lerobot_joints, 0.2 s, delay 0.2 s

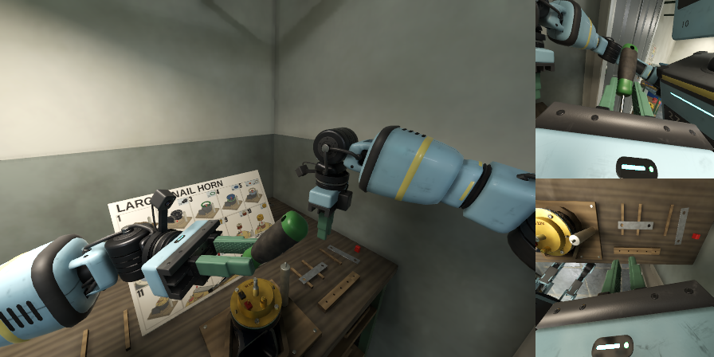R joints 135 21 -92 67 -78 99 -4, 607 -138 191, 0 1 -100, 79 -62 0, 15. L joints 104 47 -73 112 1 44 -90, 417 23 290, -29 -93 21, -96 29 0, 26. Torso joints 376. Base. Camera 219 -1 469, 94 0 -34, 0 -100 0
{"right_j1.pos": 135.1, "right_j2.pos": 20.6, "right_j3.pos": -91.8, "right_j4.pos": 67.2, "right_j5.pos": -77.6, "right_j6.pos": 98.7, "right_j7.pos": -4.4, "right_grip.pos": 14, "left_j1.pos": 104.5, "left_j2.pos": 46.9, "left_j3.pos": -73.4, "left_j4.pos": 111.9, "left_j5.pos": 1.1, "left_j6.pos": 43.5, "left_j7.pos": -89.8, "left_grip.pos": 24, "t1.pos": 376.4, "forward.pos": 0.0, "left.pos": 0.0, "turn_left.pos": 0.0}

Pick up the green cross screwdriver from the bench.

{"right_j1.pos": 135.1, "right_j2.pos": 20.8, "right_j3.pos": -91.8, "right_j4.pos": 67.4, "right_j5.pos": -77.6, "right_j6.pos": 98.6, "right_j7.pos": -4.5, "right_grip.pos": 14, "left_j1.pos": 104.5, "left_j2.pos": 46.7, "left_j3.pos": -73.5, "left_j4.pos": 111.8, "left_j5.pos": 1.0, "left_j6.pos": 43.4, "left_j7.pos": -89.8, "left_grip.pos": 0, "t1.pos": 376.4, "forward.pos": -12.2, "left.pos": 12.4, "turn_left.pos": 10.4}
